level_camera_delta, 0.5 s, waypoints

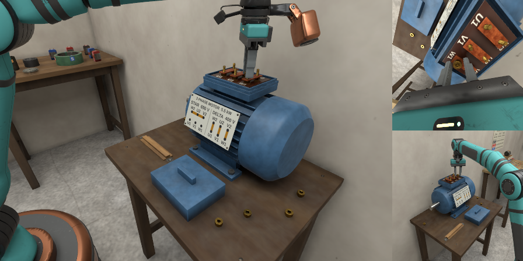R 141 176 603, 0 100 0, 0 0 100, 28. Base. Camera 489, -1 52 86, 100 1 0

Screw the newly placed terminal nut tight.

R500500499500357500500 B500500500
